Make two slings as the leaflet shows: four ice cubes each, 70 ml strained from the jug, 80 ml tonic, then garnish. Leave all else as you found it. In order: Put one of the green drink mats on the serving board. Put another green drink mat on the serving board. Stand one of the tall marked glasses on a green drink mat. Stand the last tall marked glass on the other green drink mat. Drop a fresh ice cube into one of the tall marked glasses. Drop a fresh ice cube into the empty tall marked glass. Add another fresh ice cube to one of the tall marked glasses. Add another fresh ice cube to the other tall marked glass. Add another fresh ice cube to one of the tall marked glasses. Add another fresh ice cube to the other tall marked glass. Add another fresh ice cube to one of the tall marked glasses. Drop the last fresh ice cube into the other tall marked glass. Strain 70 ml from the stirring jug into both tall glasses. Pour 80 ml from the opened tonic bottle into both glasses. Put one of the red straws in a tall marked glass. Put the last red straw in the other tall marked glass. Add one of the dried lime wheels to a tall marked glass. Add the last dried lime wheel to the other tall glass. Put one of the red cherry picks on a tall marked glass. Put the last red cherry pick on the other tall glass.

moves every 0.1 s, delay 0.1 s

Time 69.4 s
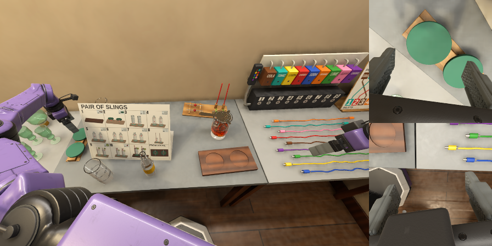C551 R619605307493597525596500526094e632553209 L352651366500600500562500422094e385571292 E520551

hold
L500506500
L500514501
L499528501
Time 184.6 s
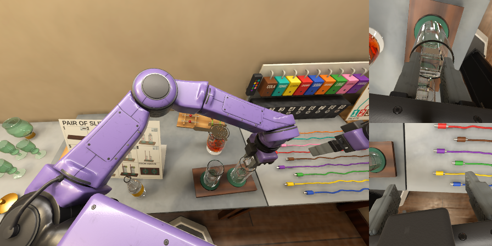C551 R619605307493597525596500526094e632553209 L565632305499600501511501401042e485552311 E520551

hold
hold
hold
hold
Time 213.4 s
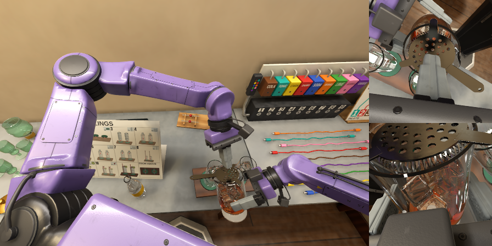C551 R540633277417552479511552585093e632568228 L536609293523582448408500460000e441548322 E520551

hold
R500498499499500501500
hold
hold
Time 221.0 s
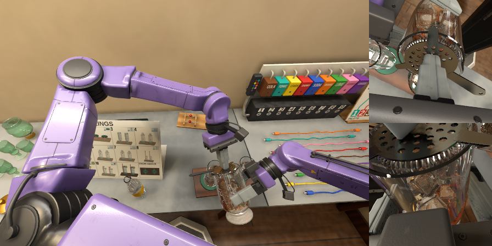C551 R540628277422551464519574564093e629562237 L535614294523582448409500459000e440550322 E520551

hold
hold
hold
hold
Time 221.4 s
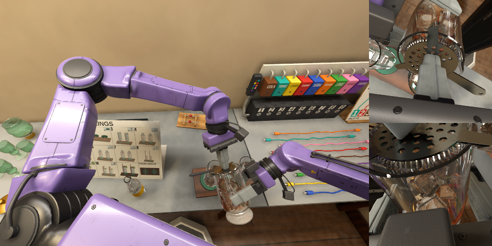C551 R540628277422551464519574564093e629562237 L535614294523582448409500459000e440550322 E520551

hold
hold
hold
hold
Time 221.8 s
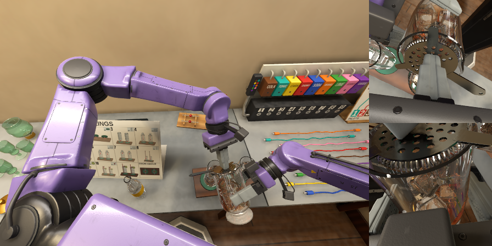C551 R540628277422551464519574564093e629562237 L535614294523582448409500459000e440550322 E520551

hold
hold
hold
hold
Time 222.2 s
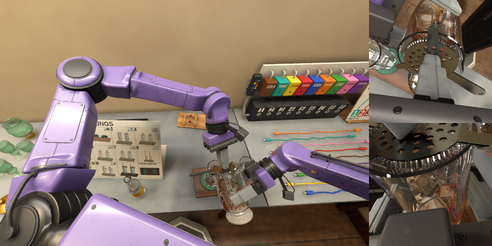C551 R540628277422551464519574564093e629562237 L535614294523582448409500459000e440550322 E520551

hold
hold
hold
hold
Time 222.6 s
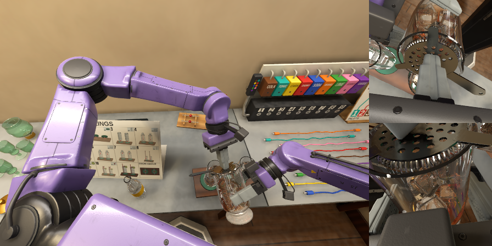C551 R540628277422551464519574564093e629562237 L535614294523582448409500459000e440550322 E520551

hold
hold
hold
hold
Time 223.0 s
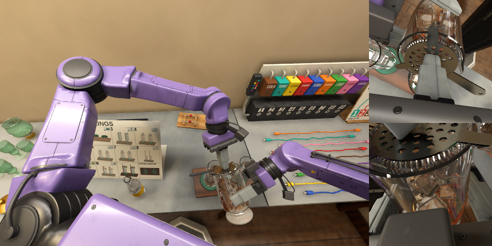C551 R540628277422551464519574564093e629562237 L535614294523582448409500459000e440550322 E520551

hold
hold
hold
hold
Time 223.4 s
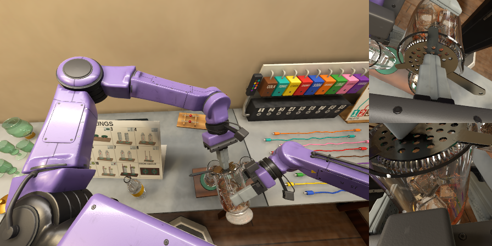C551 R540628277422551464519574564093e629562237 L535614294523582448409500459000e440550322 E520551

hold
hold
hold
hold
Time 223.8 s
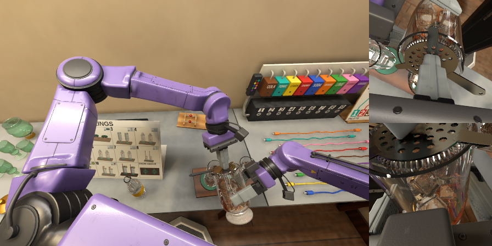C551 R540628277422551464519574564093e629562237 L535614294523582448409500459000e440550322 E520551

hold
hold
hold
hold
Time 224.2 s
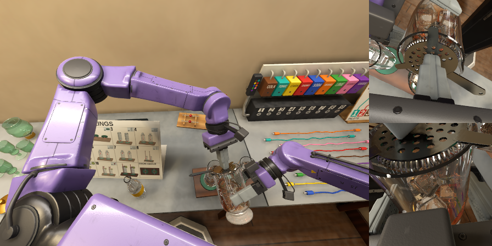C551 R540628277422551464519574564093e629562237 L535614294523582448409500459000e440550322 E520551

hold
hold
hold
hold
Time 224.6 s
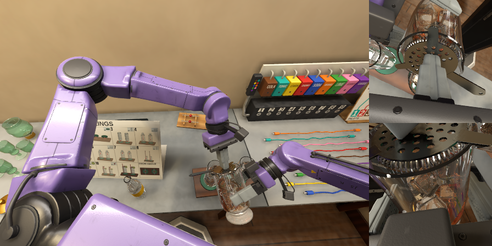C551 R540628277422551464519574564093e629562237 L535614294523582448409500459000e440550322 E520551

hold
hold
hold
hold
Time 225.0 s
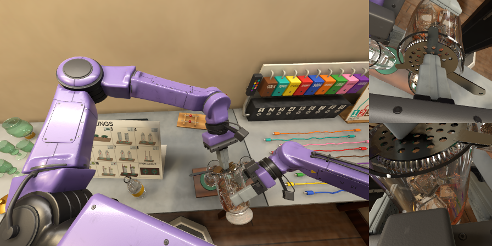C551 R540628277422551464519574564093e629562237 L535614294523582448409500459000e440550322 E520551

hold
hold
hold
hold
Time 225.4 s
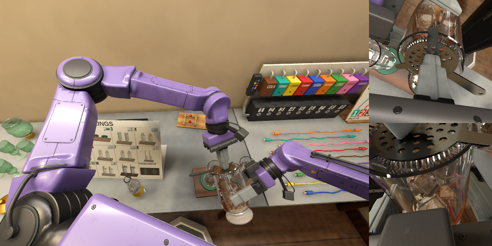C551 R540628277422551464519574564093e629562237 L535614294523582448409500459000e440550322 E520551

hold
hold
hold
hold
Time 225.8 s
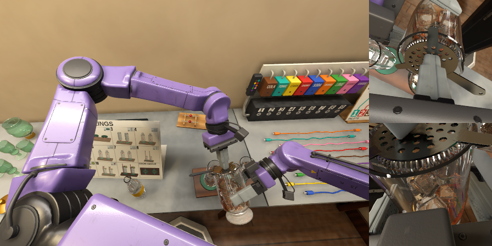C551 R540628277422551464519574564093e629562237 L535614294523582448409500459000e440550322 E520551

hold
hold
hold
hold
